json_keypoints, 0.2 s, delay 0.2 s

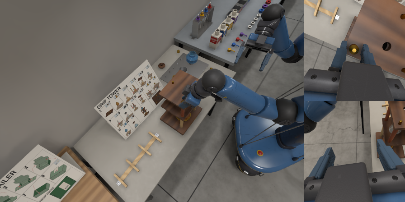R 447 -9 392, 31 79 -53, 93 -37 0, 94. L 714 166 324, 39 -11 -91, -27 -96 0, 33. Base. Camera 720 536 988, 18 -47 -86, -98 -15 -12
{"right": {"points": [409.9, -103.5, 455.6, 394.3, 12.0, 392.0, 500.1, -29.8, 391.9]}, "left": {"points": [666.7, 178.9, 433.5, 706.8, 140.3, 324.0, 721.0, 191.1, 324.0]}, "base": [0.0, 0.0, 0.000]}

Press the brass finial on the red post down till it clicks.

{"right": {"points": [409.7, -103.4, 455.6, 394.2, 12.1, 392.0, 499.9, -29.8, 391.9]}, "left": {"points": [667.5, 178.4, 454.1, 707.7, 139.8, 344.6, 721.8, 190.6, 344.6]}, "base": [0.1, 0.2, 0.000]}
